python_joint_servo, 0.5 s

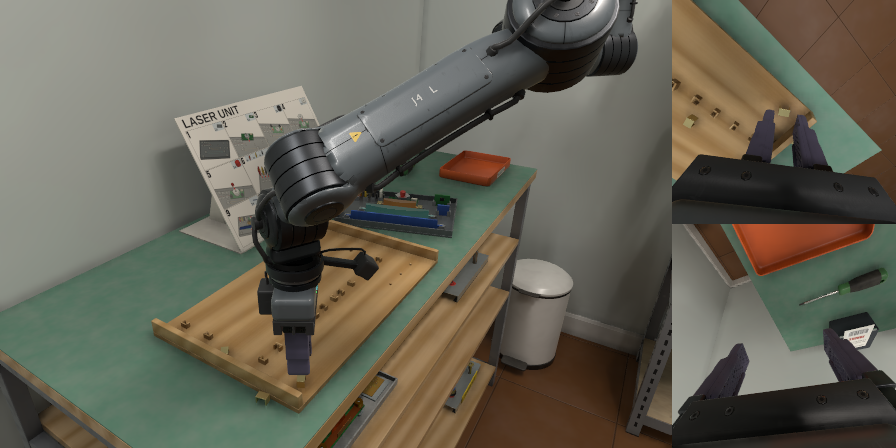R joints -9 -6 41 109 -54 -66 15, 397 -401 203, 48 -1 -88, 1 100 0, 94. L joints -32 31 38 68 -60 -38 60, 107 621 57, 0 -1 -100, -63 78 -1, 26. Torso joints 728. Base. Camera -256 975 499, 58 -69 -44, -76 -64 0
right.servo_j([-0.164, -0.110, 0.716, 1.908, -0.951, -1.148, 0.268])
right.gripper.move(0.094)
left.servo_j([-0.555, 0.541, 0.671, 1.190, -1.039, -0.672, 1.055])
left.gripper.move(0.026)
torso.move(0.728)
base.move(0.000, 0.000, 0.000)

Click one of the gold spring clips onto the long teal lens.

left.servo_j([-0.533, 0.540, 0.621, 1.127, -0.958, -0.638, 0.973])
